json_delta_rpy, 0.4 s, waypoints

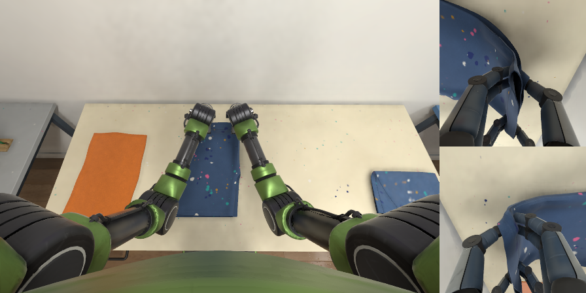R 603 -71 912, 7 0 -100, -100 0 -7, 2, tips 0 -10 143, 12 9 145, -12 9 145. L 602 60 913, 7 0 -100, 100 -1 7, 0, tips 0 11 144, 12 -6 146, -12 -7 146. Base. Head 0 63. Camera 98 0 1724, 45 0 -89, 0 -100 0

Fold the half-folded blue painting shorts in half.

{"right": {"position": {"x": -36.4, "y": -0.3, "z": 32.6}, "rotation": {"roll": -0.2, "pitch": -4.2, "yaw": 0.0}, "grip": 0.00, "thumb": {"thumb_x": 0.0, "thumb_y": 27.0, "thumb_z": -16.3}, "index": {"index_x": 0.0, "index_y": -21.1, "index_z": -10.4}, "middle": {"middle_x": 0.0, "middle_y": -21.8, "middle_z": -11.2}}, "left": {"position": {"x": -36.1, "y": 0.9, "z": 32.6}, "rotation": {"roll": 0.0, "pitch": -4.1, "yaw": 0.0}, "thumb": {"thumb_x": 0.0, "thumb_y": -28.0, "thumb_z": -17.0}, "index": {"index_x": 0.0, "index_y": 24.2, "index_z": -13.6}, "middle": {"middle_x": 0.0, "middle_y": 23.2, "middle_z": -12.7}}}
